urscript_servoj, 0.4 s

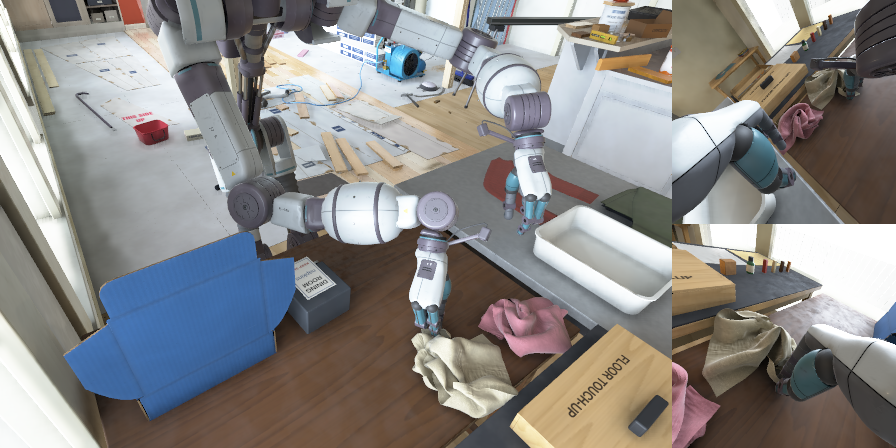R joints 52 -1 -37 78 -20 -100 102, 795 -3 21, 23 10 -97, 38 -93 -1, 0, tips 22 49 154, 25 67 156, 9 55 79. L joints 75 58 -64 101 62 -54 18, 749 285 162, 0 0 -100, -91 42 1, 21, tips 21 -29 153, 23 -87 155, 9 -55 93. Torso joints 509. Base. Camera 1116 -518 736, -63 47 -61, 58 82 3
servoj([0.9024, -0.0135, -0.6472, 1.3618, -0.3543, -1.7375, 1.7822]) # right
rq_move(255) # right
set_thumb([0.022, 0.049, 0.154]) # right
set_index([0.025, 0.067, 0.156]) # right
set_middle([0.009, 0.055, 0.079]) # right
servoj([1.3157, 1.0170, -1.1208, 1.7631, 1.0852, -0.9495, 0.3090]) # left
rq_move(209) # left
set_thumb([0.021, -0.029, 0.153]) # left
set_index([0.023, -0.087, 0.155]) # left
set_middle([0.009, -0.055, 0.093]) # left
set_torso([0.509])
set_base([0.000, 0.000, 0.0000])

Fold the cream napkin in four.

servoj([0.9009, 0.0083, -0.6458, 1.4276, -0.3345, -1.7529, 1.7213]) # right
set_thumb([0.022, 0.061, 0.150]) # right
set_index([0.027, 0.055, 0.152]) # right
set_middle([0.009, 0.056, 0.078]) # right
servoj([1.3227, 1.0051, -1.1212, 1.7424, 1.1077, -0.9465, 0.2677]) # left
rq_move(217) # left
set_thumb([0.021, -0.032, 0.153]) # left
set_index([0.023, -0.084, 0.155]) # left
set_middle([0.008, -0.055, 0.093]) # left
set_base([0.000, 0.000, -0.0001])
